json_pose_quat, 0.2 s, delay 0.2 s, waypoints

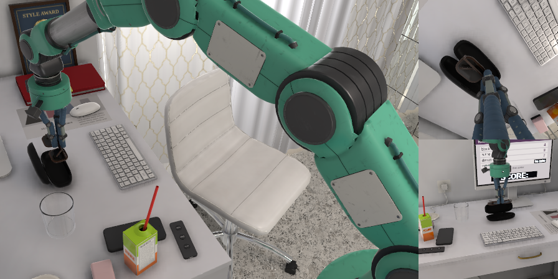R 866 -366 901, -1 0 -100, -70 -71 1, 9. Camera 279 500 1720, 15 -77 -62, -96 -25 8
{"arm": {"position": [0.866, -0.366, 0.901], "rotation": [0.004, 0.926, -0.378, -0.005], "gripper": 0.009}}

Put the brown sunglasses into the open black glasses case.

{"arm": {"position": [0.876, -0.368, 0.902], "rotation": [0.003, 0.925, -0.381, 0.000], "gripper": 0.007}}
